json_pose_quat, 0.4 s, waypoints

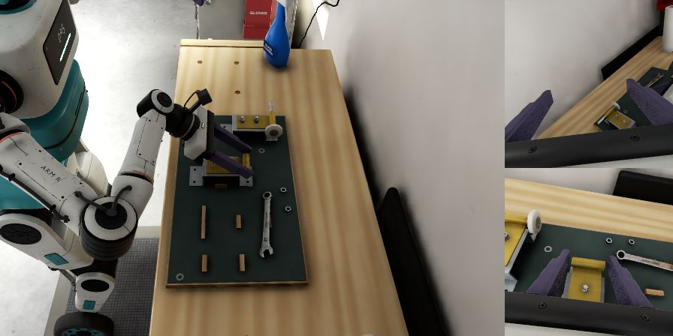R 539 -132 958, 76 -2 -64, -2 -100 0, 66. L 476 154 1256, 76 -55 -34, -62 -77 -15, 128. Base. Camera 466 -831 1747, 8 65 -76, 100 -6 5
{"right": {"position": [0.539, -0.132, 0.958], "rotation": [0.006, 0.907, -0.009, 0.421], "gripper": 0.066}, "left": {"position": [0.476, 0.154, 1.256], "rotation": [0.133, 0.756, -0.312, 0.560], "gripper": 0.128}, "base": [0.000, 0.000, 0.000]}

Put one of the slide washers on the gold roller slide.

{"right": {"position": [0.530, -0.131, 0.982], "rotation": [0.004, 0.906, -0.010, 0.423]}, "left": {"position": [0.476, 0.155, 1.255]}}
